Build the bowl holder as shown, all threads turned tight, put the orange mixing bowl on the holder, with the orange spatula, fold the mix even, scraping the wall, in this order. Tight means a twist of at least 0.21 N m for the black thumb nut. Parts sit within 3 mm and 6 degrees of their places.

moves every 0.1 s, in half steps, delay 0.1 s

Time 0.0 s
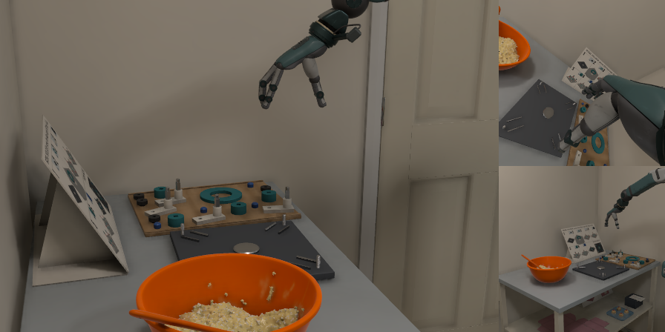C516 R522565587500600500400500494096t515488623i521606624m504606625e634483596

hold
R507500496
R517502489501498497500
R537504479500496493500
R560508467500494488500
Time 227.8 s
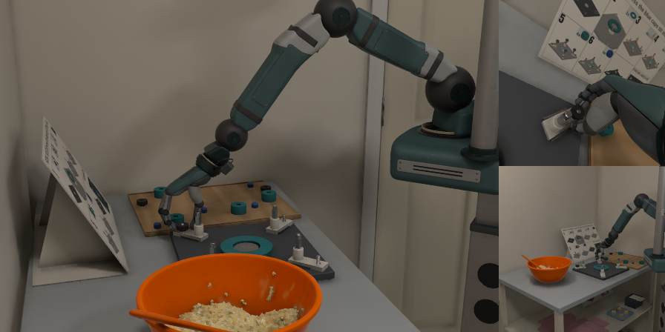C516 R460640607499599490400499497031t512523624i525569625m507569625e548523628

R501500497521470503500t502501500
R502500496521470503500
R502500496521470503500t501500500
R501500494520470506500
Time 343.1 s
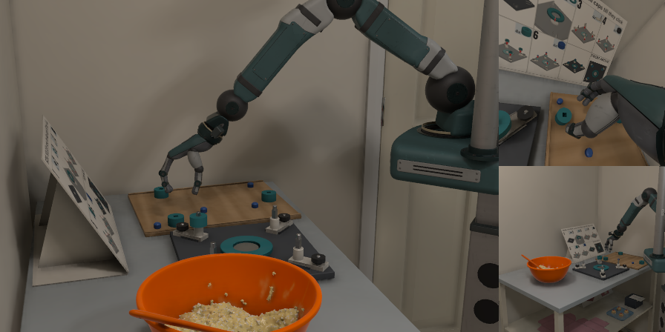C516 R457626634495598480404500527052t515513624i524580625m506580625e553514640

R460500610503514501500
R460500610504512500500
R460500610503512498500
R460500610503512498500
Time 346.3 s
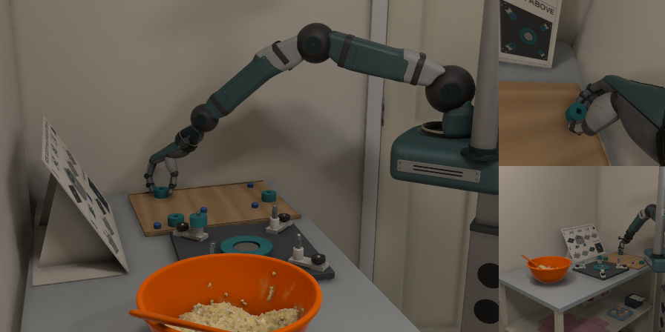C516 R439643681492599485411500546036t515520624i524572625m506571625e541542661

Rt500499500i500496500m500501500
Rt500503500i499500500m500499500
Rt500507499i499499500m500498499
hold
Rt500506499i500498499m500497499
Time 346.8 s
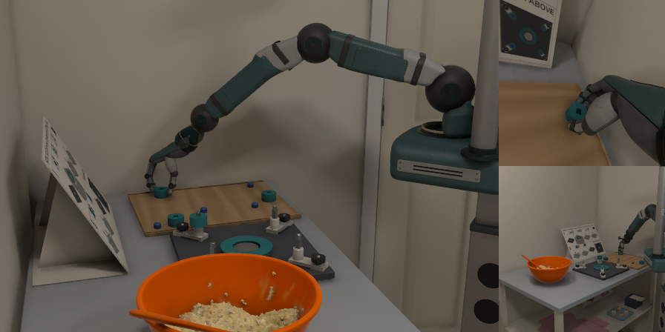C516 R439643681492599485411500546035t515521625i524571625m506571625e541542661

Ri500497499
hold
hold
R503490498
R506476494m500497499
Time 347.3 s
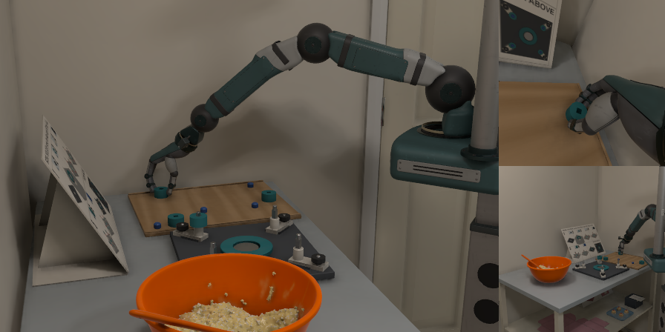C516 R439643681492599485411500546034t515522624i524571625m506570625e541542661

R509454487500498500500
R514438482t500506499
R519432474499496498500i500497500
R523434469499496498500m500496500
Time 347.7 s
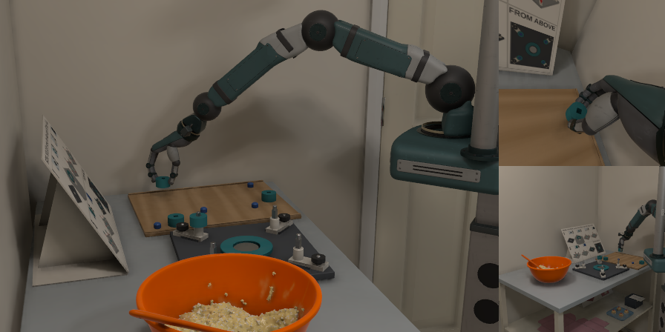C516 R442633678492599485411500545034t515522624i524571625m506570625e544534659

R530446458500494500500t500507499
R540458447500492500500m500496499
R551474430499490498500
R557486422499490498500
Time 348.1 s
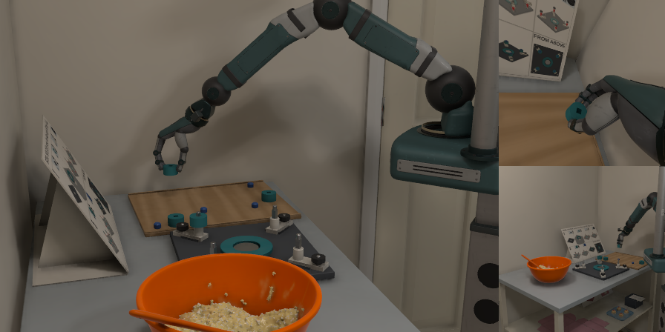C516 R449623669493599485409499541033t515522624i524570625m506570626e550521655

R562494414499488498500
R564498410500486500500
R566500409500484500500
R565500408499484498500
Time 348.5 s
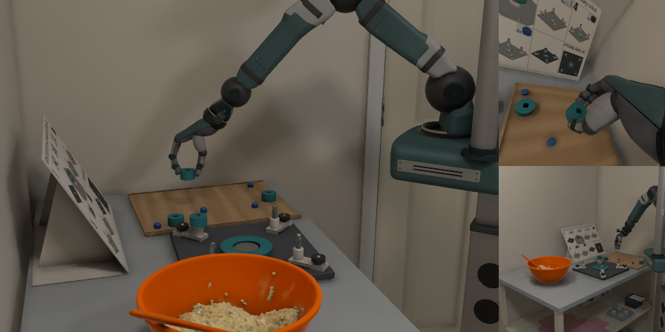C516 R462622651494599485405499532033t515522624i524570625m506570625e557511648

R565500408499484498500
R565500408499484498500
R567500406499482498500
R567500406499482498500
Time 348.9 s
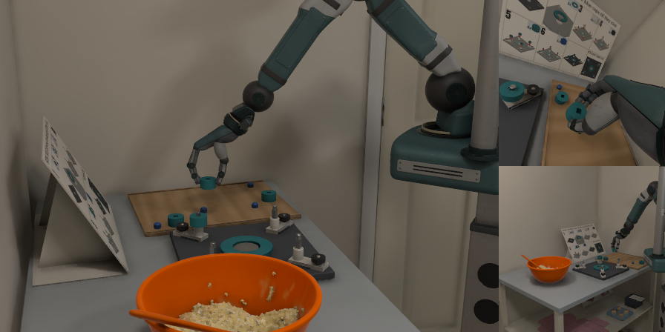C516 R476621633496599484402499521033t515522624i524570625m506570625e563504640

R565500408499480498500
R567500406499480498500
R567500406499478498500
R565500405500478500500
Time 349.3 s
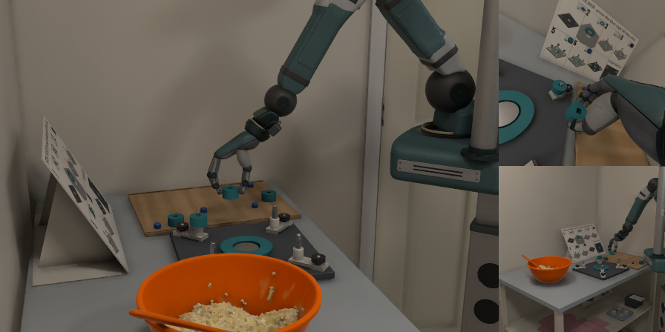C516 R492621612499599484400500505033t515522624i524570625m506570625e571498632

R565500405500476500500
R567500406500476500500
R568500405499476498500
R567498404499476498500
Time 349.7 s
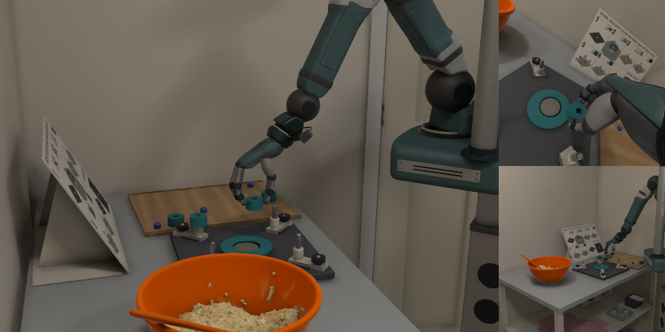C516 R504622596501599484401500490033t515522624i524570625m506570625e575496626

R567500404499474498500
R567500406499474498500
R560500415499478498500
R551498428498480501500
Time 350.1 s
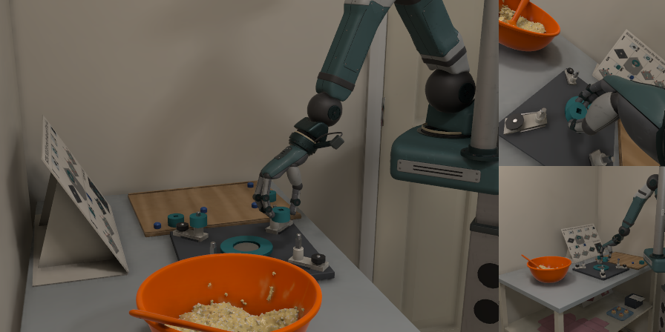C516 R517622578505599485404500472033t515522624i524570625m506570625e580494620

R537500446498486501500
R524500464499490498500
R513500480
hold
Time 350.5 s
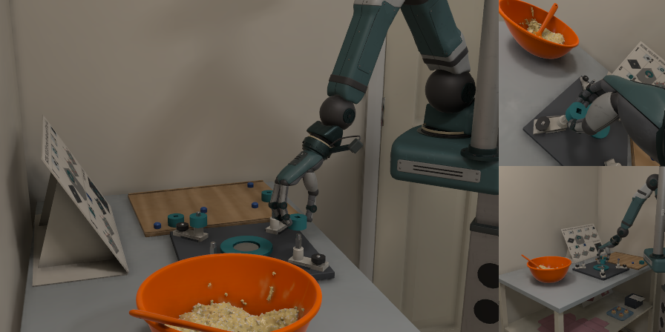C516 R524622569506599485407500463033t515522624i524570625m506570625e583494616

hold
Rt501507499i499497499
hold
hold
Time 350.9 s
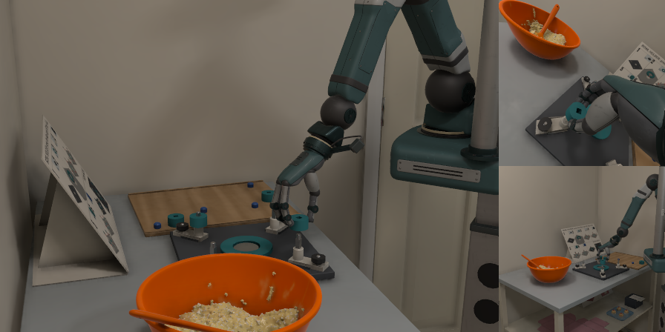C516 R524622568506599485407500463033t515522624i524570625m506570625e583494615

hold
R499508498
R500516496
R500520496
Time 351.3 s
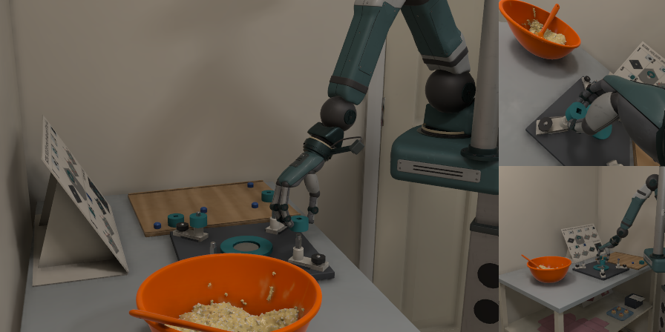C516 R524623568506599485407500463033t516522625i524570625m506570625e583494615

R499520498
R500520500
R500518500
hold
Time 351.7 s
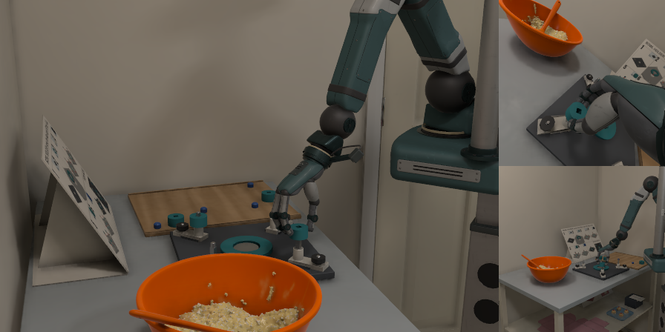C516 R524627567507599485407500463033t516522625i524570625m506570625e580497613

hold
hold
hold
hold
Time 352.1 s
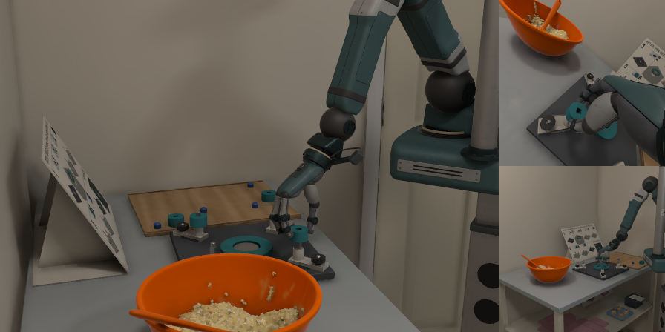C516 R524628567507599485407500463033t516522625i524570625m506569625e579498612

hold
hold
R500502500505490504500
R501502497513480509500
R501502497515476509500
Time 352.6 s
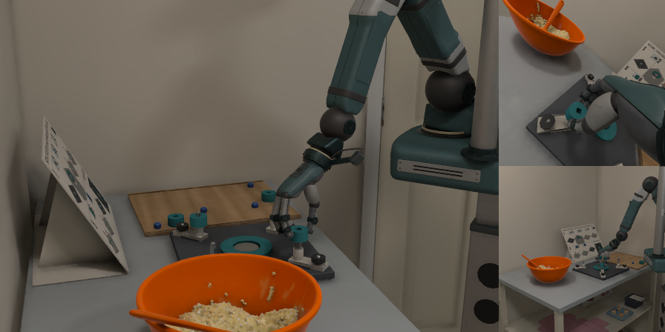C516 R524628567505599489410499457033t516522625i524570625m506569625e579498612

R501502497515476509500
R502502496515476509500
R502502496515476509500
R501504497514476510500t498507499i500497500m500498500
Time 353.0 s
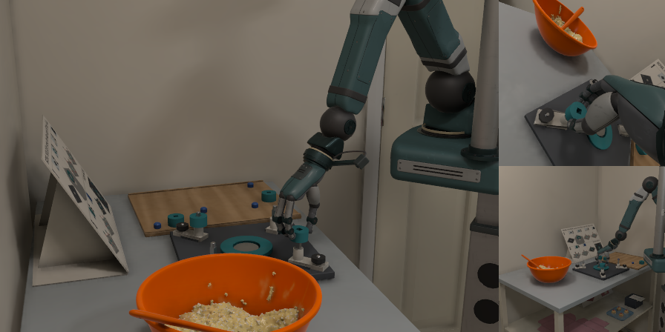C516 R524628567500600498418499443033t516521625i524570625m506569625e580498611

R501504497514474510500
R502504496514474510500
R502504499512476511500
R502504499510478513500
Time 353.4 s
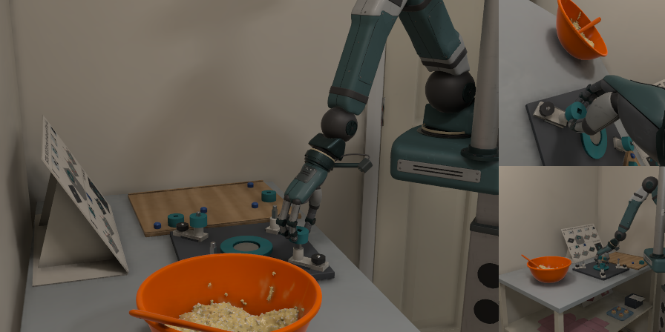C516 R525628567492599508429500430033t515522625i524570625m506570626e580498610

R502506499508482509500
R500512500505490504500
R500518500
R500522500
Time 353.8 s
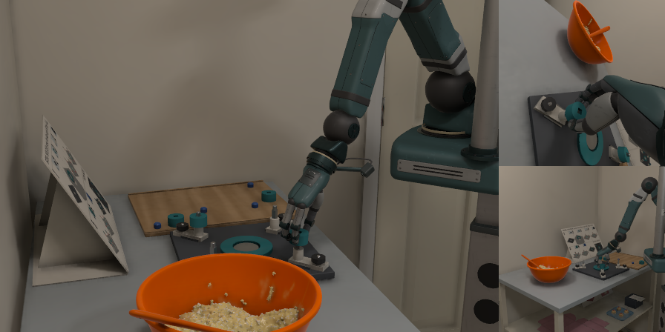C516 R525630567486598512436500423033t515522625i524570625m506570626e579498609

R500520500t501505499i500498500
R500514500t500502500i500499500m500499500
Rt500499500i500501500m500501500
Rt500497500i500503500m500504500
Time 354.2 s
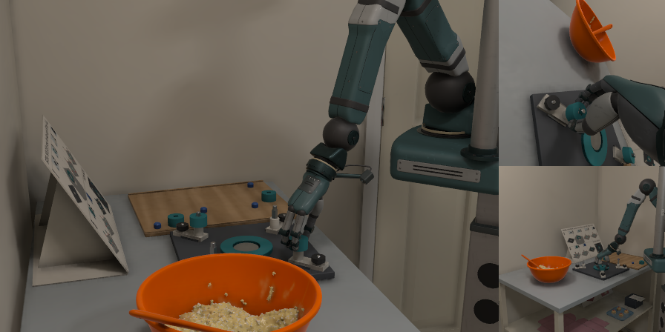C516 R525633567486598511436500423034t514521625i524570626m506570626e577501608

Rt501495500i500505500m500506500
Rt501491500i500509500m500510500
Rt501494500m500507500
Rt500497500
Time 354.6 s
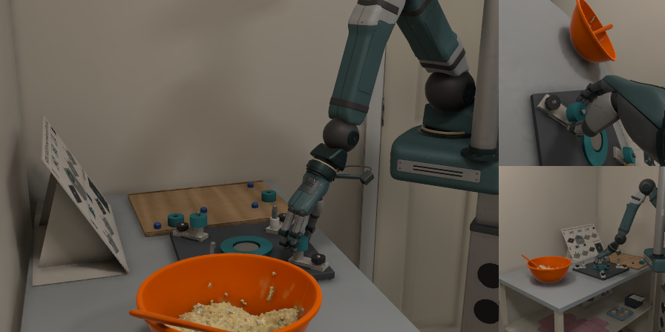C516 R525633567486598511436500423051t515513625i524578626m506579626e577501608

Ri500501500
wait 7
R500488500
R498472501
R499454506500502500500
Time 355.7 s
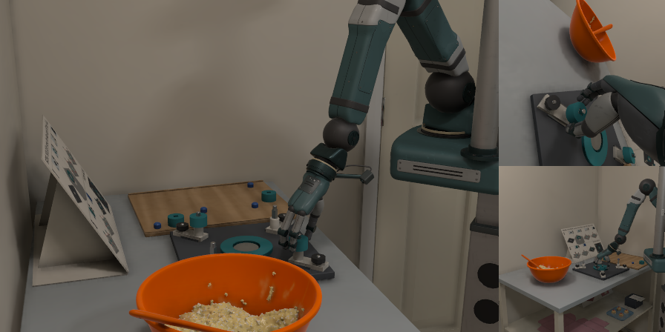C516 R525633567486598511436500423052t515513625i524580626m506580626e577500608

R499446517500504500500
R496458538498512497500
R493476561495520496500
R490492575495526496500
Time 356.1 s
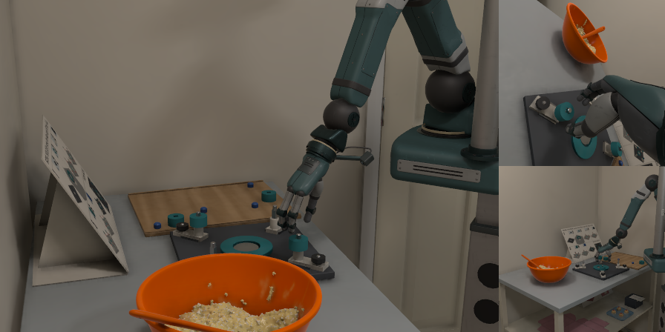C516 R524623570487598511433500425052t515513625i524580626m506580626e583495614

R488498583492530495500
R489500587492532495500
R489500587493532497500
R489500587493532497500
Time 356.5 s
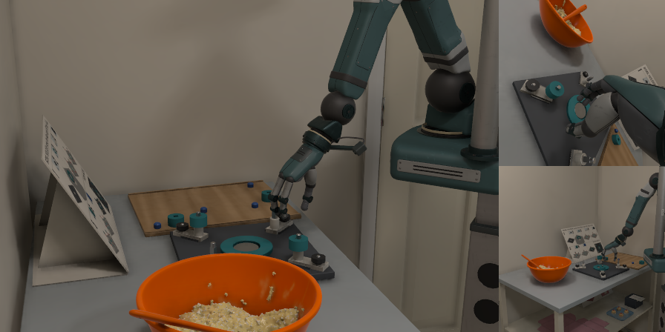C516 R523622586492599508419498441052t515513625i524580626m506580626e584492621

R488500590493532497500
R488500590493532497500
R488500590493534497500
R488500590493534497500
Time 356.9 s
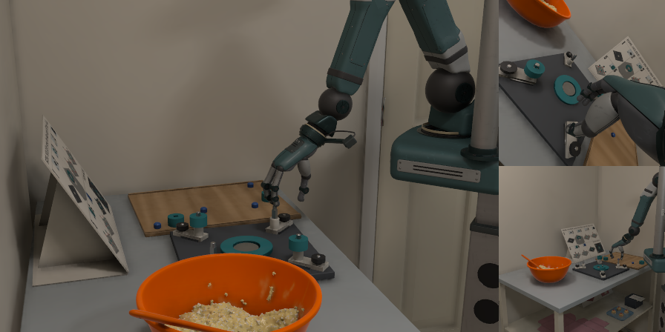C516 R520622605496600504407498464052t515513625i524580626m506580626e584490629

R489500592493534497500
R489500592494534499500
R491500591493534500500
R491500591493534500500
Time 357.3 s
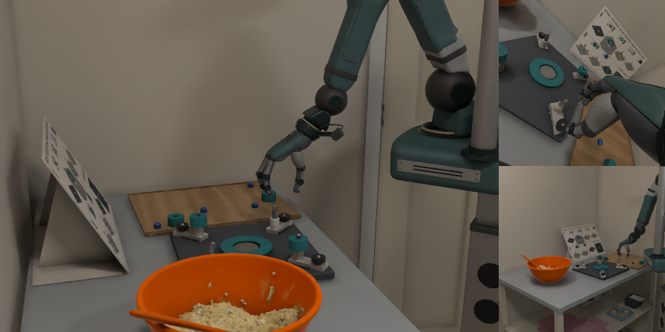C516 R519622621498600499401498486052t515513625i524580626m506580626e584490634

R491500591493534500500
R489500592493534500500
R490500593493534500500
R492502592493534500500
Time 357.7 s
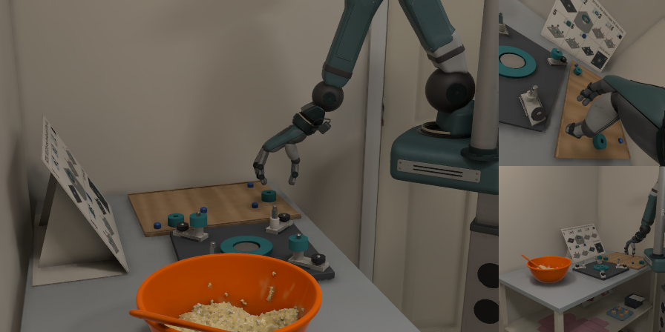C516 R517622638498600494401498511052t515513625i524580626m506580626e584490641

R493502591493534500500
R492500592494534501500
R492502590494532501500
R493512580494528501500
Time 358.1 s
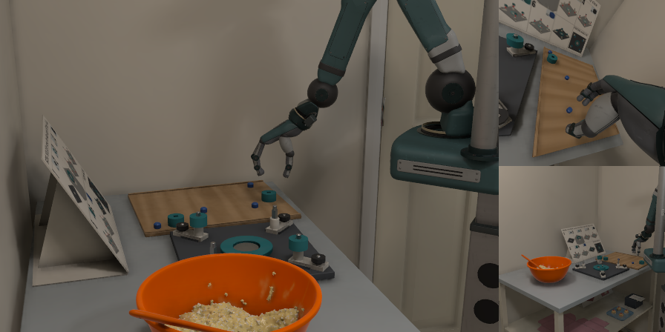C516 R515622655495599489406500535052t515513625i524580626m506580626e583491647

R494524570497522502500
R496540554498516501500
R498550539500510500500
R499544524500506500500
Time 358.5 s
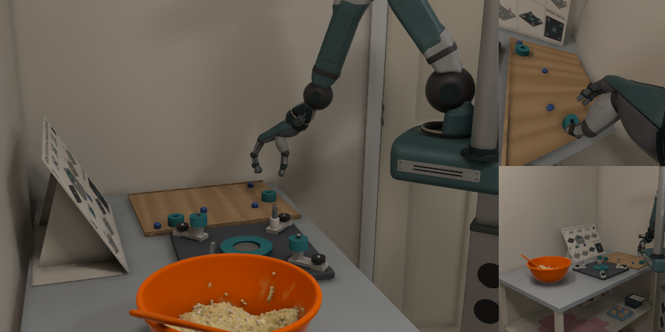C516 R513627669492599486413500550052t515513625i524580626m506580626e577495654

R501530516
R501514509
hold
hold
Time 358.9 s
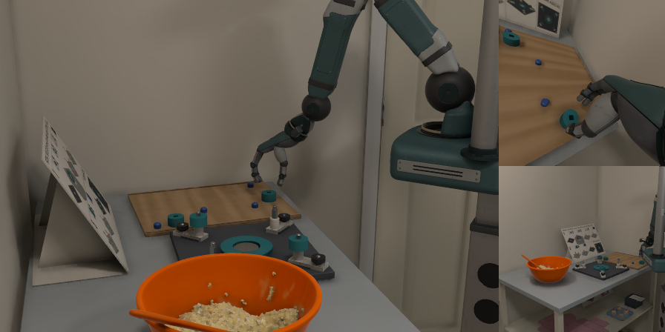C516 R513634672492599487415500553052t515513625i524580626m506580626e571499657

hold
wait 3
R500510500
R502522499
R502534499
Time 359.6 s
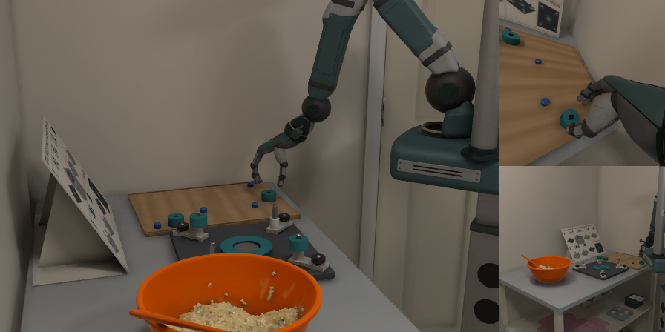C516 R513635672492599487415500552052t515513625i524580626m506580626e571500658

R500540500
R501534502
R501522502
R500510500
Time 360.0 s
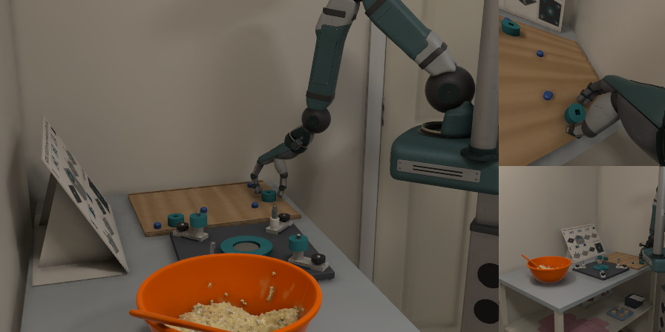C516 R513642672492599487415500552052t515513625i524580626m506580626e565505660

R500504500
hold
hold
Rt500506500i500495500m500494500
hold
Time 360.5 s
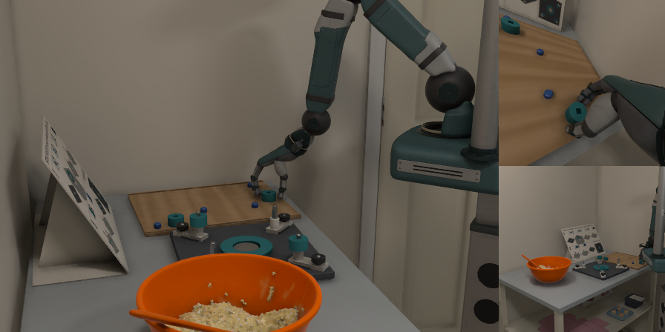C516 R513643672492599487415500552052t515513625i524579626m506580626e564506660

Ri500494500m500494500
Rt500505500i500494500m500494500
Rt500505500i500494500m500494500
Ri500494500m500494500
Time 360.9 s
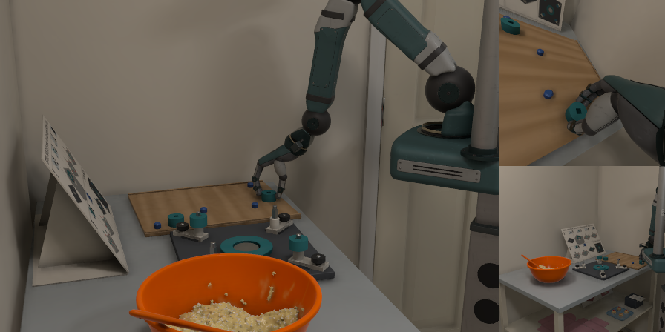C516 R513643672492599487415500552036t515520625i524571626m506571626e564506660

Rt500500499i500499500m500494500
Rt500504499i499498499m500498499
Rt501509498i499496499m500497498
Rt501507499i499497499m500499498
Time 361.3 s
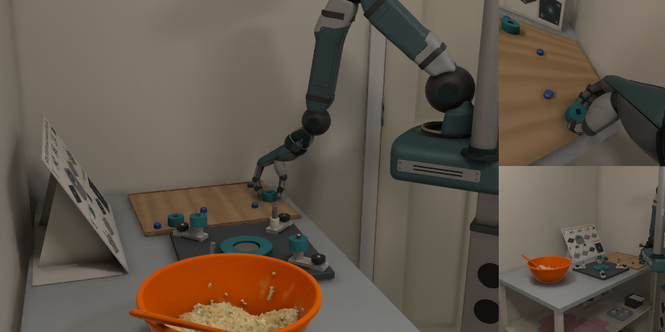C516 R513643672492599487415500552035t515520624i524570625m506569626e564506660

hold
hold
R501490497
R502476492500498500500
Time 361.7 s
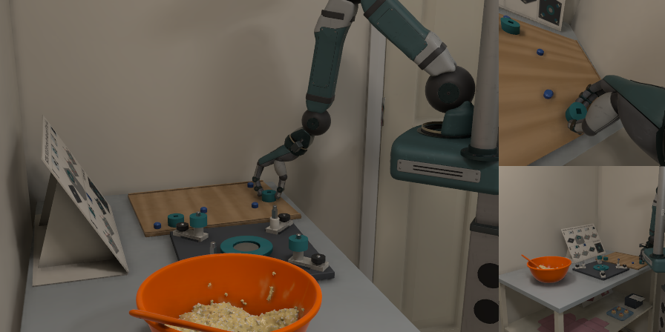C516 R513643672492599487415500552034t515521624i524570625m506569625e564506660

R501454483500496500500
R501438476500494500500
R501432468500492500500
R499434461500490500500
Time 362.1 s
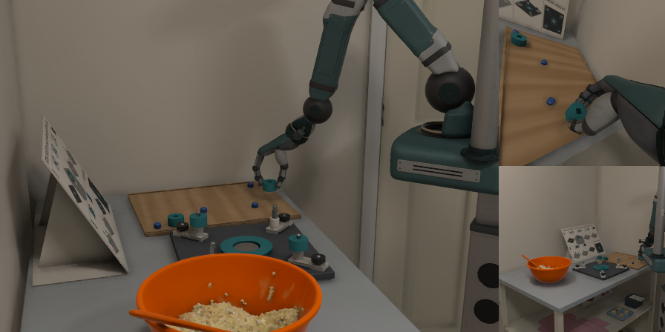C516 R514633669492599487413500550034t515521624i524570625m506569625e571500656

R498446444500486500500
R499460430500482500500
R500476413500478500500t500506500i500497500
R498486400499474498500t500507499
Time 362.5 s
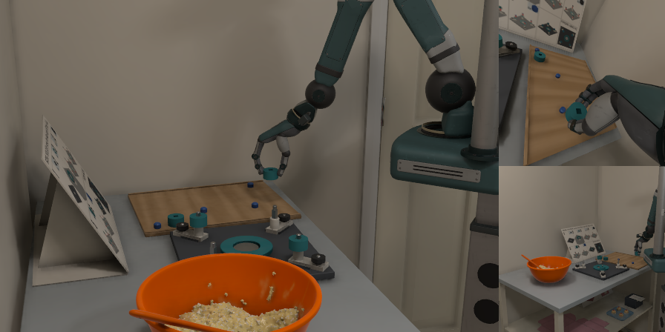C516 R514623657494599486408500540034t515521624i524570625m506569625e581492649

R499494390499472498500i500496500m500497500
R501498384498472501500i500496499
R501500381498470501500
R500502382498470501500
